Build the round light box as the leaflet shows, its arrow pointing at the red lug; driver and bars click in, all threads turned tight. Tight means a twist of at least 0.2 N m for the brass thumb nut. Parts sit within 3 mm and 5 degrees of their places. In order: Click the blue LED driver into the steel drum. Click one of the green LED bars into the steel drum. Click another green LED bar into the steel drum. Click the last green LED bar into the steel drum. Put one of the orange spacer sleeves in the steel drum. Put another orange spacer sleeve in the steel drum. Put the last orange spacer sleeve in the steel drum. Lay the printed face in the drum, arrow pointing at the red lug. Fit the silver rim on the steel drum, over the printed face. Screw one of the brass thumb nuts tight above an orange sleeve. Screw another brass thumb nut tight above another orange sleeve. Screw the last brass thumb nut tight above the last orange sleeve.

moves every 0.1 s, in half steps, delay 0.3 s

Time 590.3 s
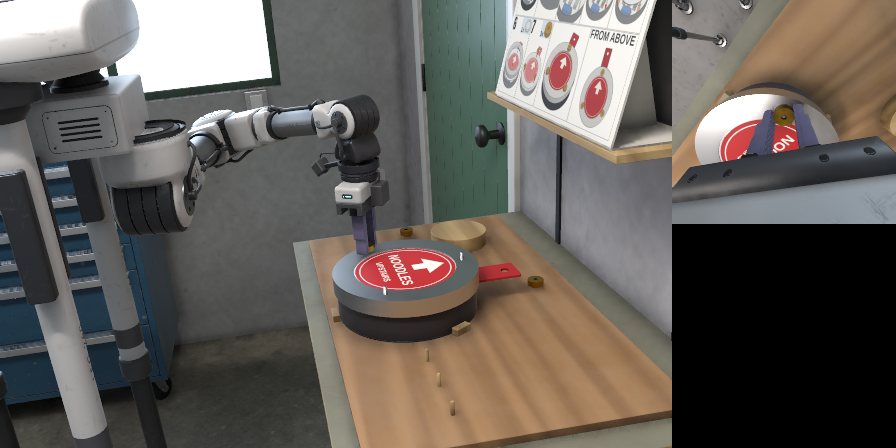C521 R503620532500600500544500590026e436577591

hold
hold
R500498500500498500505
R505484498500490500500e505480498
R515470497500476500500
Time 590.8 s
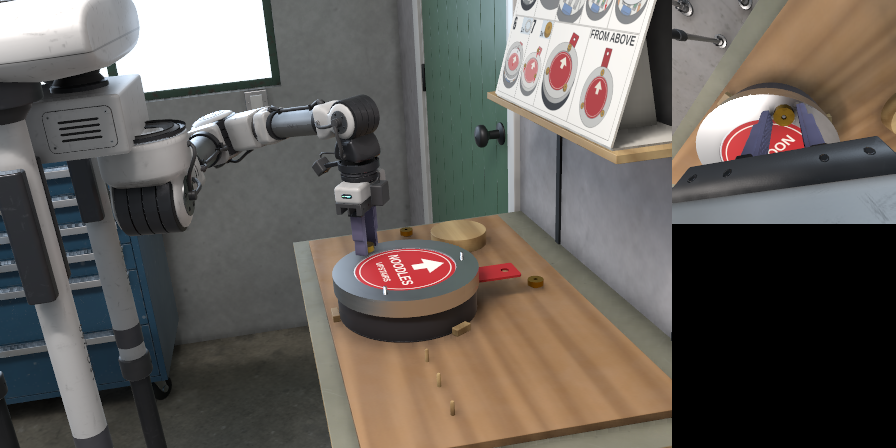C521 R503620532500600500545500590036e436577591

R537476495500446500500
R555492492500416500500e549474490
R565502490500400500500e556468485
R568502489500396500500e554468484
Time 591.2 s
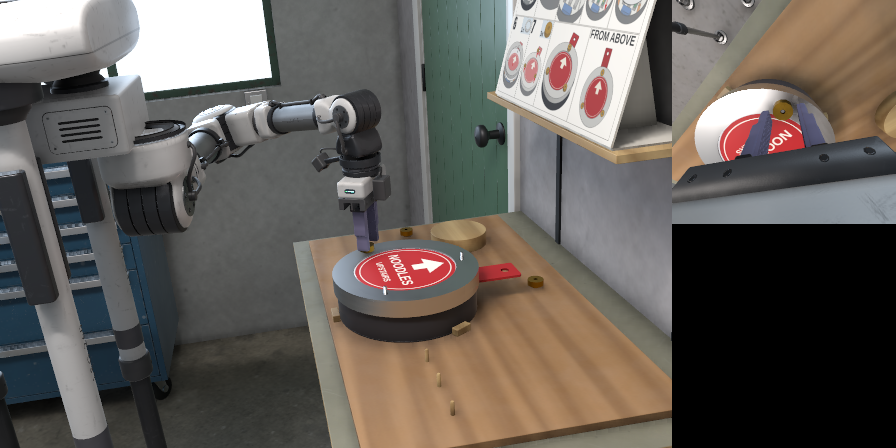C521 R505617532500600500537500593041e437574590

R568500489500394500500e556472481
R570500489501394498500e555476480
R570500489501394498500e554478477
R569500488499394497500e554476473
